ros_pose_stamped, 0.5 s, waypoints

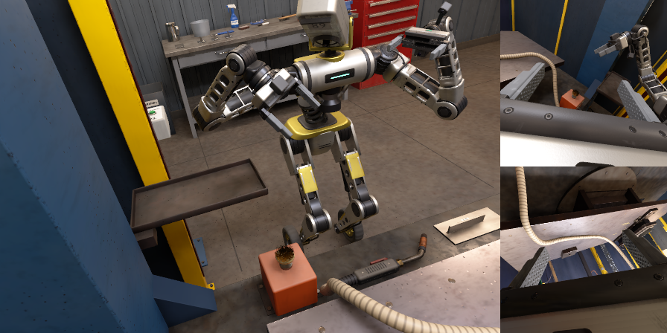R 448 -299 574, 53 50 -69, -47 84 26, 110. L 345 89 641, 48 -88 -7, -87 -48 12, 110. Camera 1108 -574 917, -82 16 -55, 27 95 -14
right_pose: {position: {x: 0.4483, y: -0.2988, z: 0.5743}, orientation: {x: -0.182, y: 0.900, z: 0.211, w: 0.336}}
right_gripper: {position: 0.1100}
left_pose: {position: {x: 0.3453, y: 0.0892, z: 0.6415}, orientation: {x: 0.650, y: -0.335, z: 0.563, w: 0.384}}
left_gripper: {position: 0.1100}

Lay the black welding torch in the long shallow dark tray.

right_pose: {position: {x: 0.5689, y: -0.2734, z: 0.4547}, orientation: {x: 0.078, y: 0.927, z: 0.254, w: 0.265}}
left_pose: {position: {x: 0.3453, y: 0.0891, z: 0.6412}, orientation: {x: 0.650, y: -0.336, z: 0.563, w: 0.384}}
